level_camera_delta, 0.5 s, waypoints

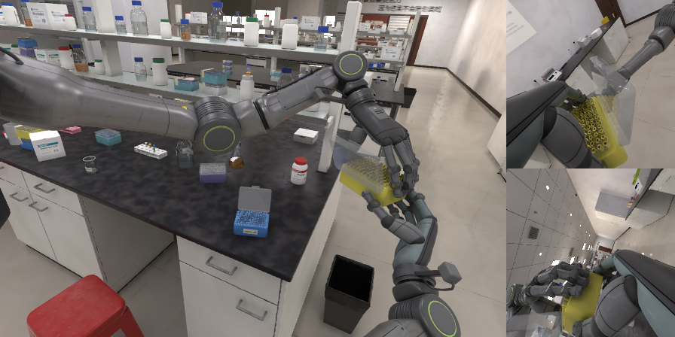R 296 307 492, -44 -39 81, 88 -1 47, 80, tips 18 8 148, 25 106 150, 5 106 149, -15 100 145, -33 102 130. L 272 291 522, 7 99 -12, -46 14 88, 114, tips 17 12 147, 25 -128 147, 5 -124 148, -15 -125 145, -33 -119 124. Camera 669, 2 47 88, 100 -4 0

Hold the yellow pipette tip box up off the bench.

R500500500500500500485t501529497i500481499m500489499r500500500l500500500 L499496500500500500500t500503499i500496497m500495497r500495497l500497498
